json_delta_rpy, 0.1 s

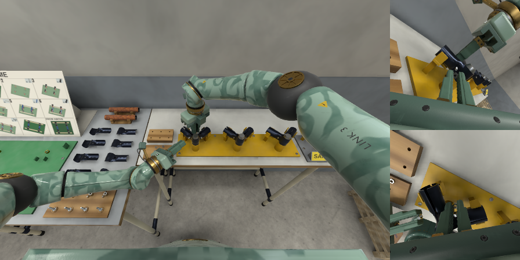R 540 -2 84, -1 -1 -100, 64 -77 0, 9. L 478 57 73, 71 -71 0, -57 -58 59, 9. Base. Head 0 50. Camera 122 0 585, 64 0 -77, 0 -100 0

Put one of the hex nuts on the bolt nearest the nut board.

{"right": {"position": {"x": -1.5, "y": 1.2, "z": 0.1}, "grip": 0.00}, "left": {"grip": 0.00}}
